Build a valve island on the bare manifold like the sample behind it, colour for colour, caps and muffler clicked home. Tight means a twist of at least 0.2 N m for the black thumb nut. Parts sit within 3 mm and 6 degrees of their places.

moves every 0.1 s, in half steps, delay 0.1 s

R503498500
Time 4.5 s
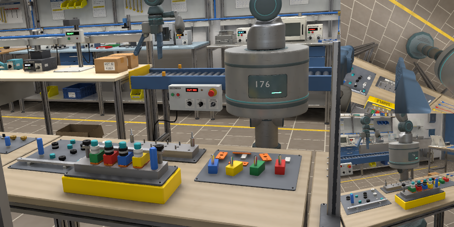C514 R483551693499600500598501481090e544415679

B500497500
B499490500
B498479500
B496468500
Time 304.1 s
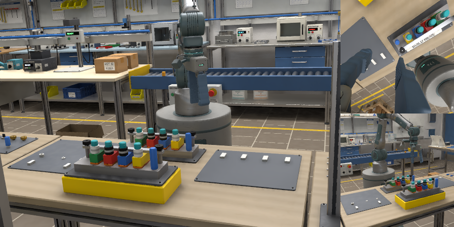C514 R517577582500600501466499594060e517470667

done
